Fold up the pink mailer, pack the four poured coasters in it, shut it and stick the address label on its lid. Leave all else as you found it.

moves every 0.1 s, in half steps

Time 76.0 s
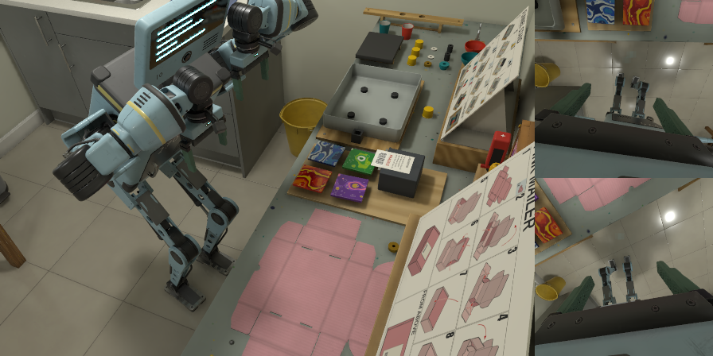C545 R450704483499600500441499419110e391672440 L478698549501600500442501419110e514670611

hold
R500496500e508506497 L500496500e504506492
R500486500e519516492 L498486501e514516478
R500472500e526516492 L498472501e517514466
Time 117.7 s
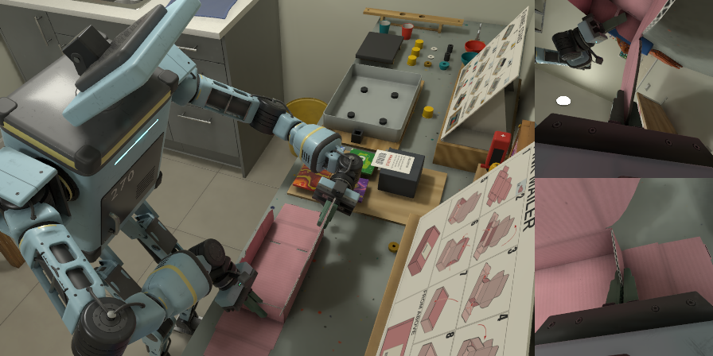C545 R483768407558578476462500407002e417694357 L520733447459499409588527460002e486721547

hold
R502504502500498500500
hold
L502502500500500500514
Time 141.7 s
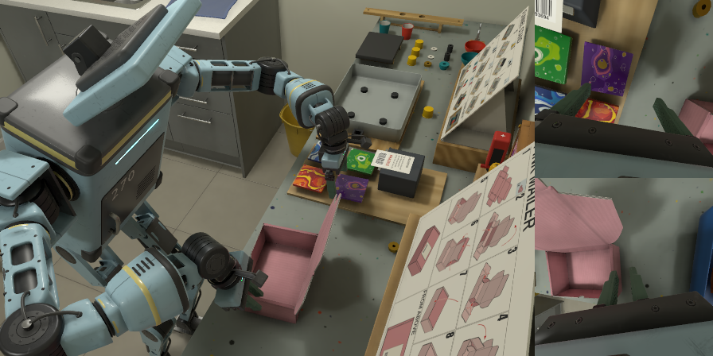C545 R482733394536593511488516402020e399675343 L539752503507600497465500406109e490700567

R503490487504488509500 L551530540507500515500
L520518516503500505500
hold
hold
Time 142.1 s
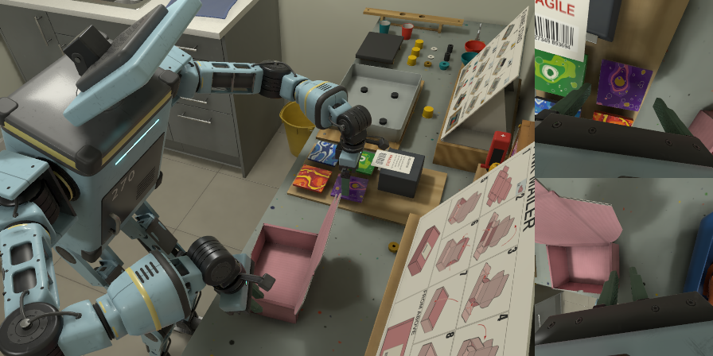C545 R483732392531594514492517402020e400675344 L546756509500600499465499406109e492700564

hold
hold
hold
hold
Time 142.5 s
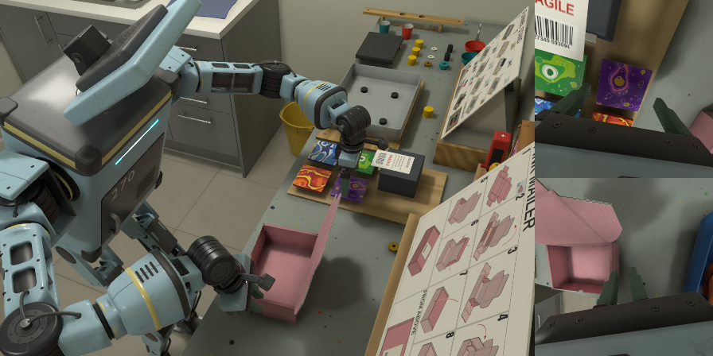C545 R483732392531594514492517402020e400675344 L546756509500600500465500406109e492700564

L500514502
L501524504
L501528504
L500524502
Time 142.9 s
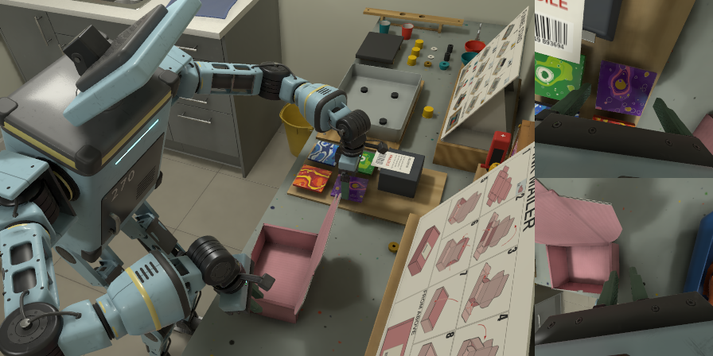C545 R483732392531594514492517402020e400675344 L546760509500600500465500406109e492701563

L500524500
L500522500
L500514500
hold
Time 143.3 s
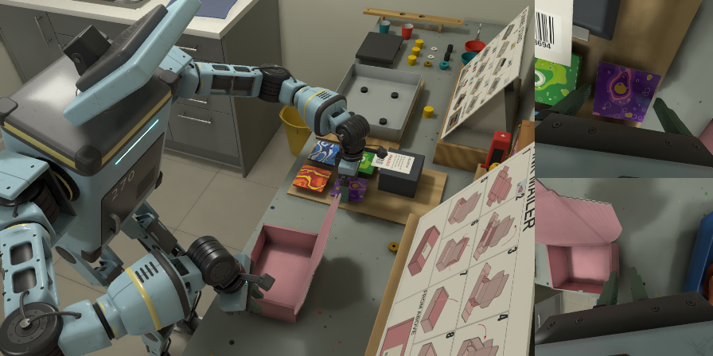C545 R483732392531594514492517402020e400675344 L546764509500600500465500406109e491703563

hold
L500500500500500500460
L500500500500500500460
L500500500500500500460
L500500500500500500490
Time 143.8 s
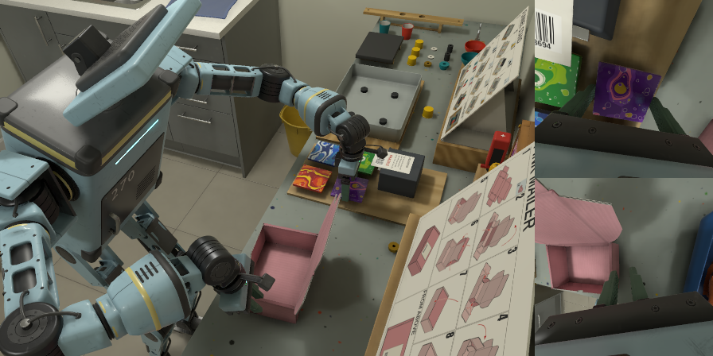C545 R482732392531594514492517402020e400675344 L546764509500600500465500406094e491703563

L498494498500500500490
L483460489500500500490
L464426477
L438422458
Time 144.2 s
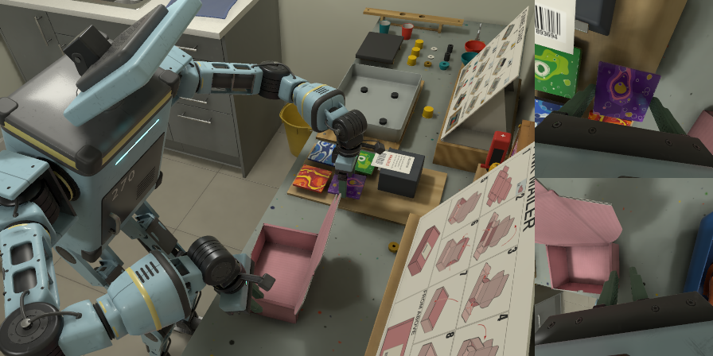C545 R483732392531594514492517402020e400675344 L542756507501600500465500406095e491700565

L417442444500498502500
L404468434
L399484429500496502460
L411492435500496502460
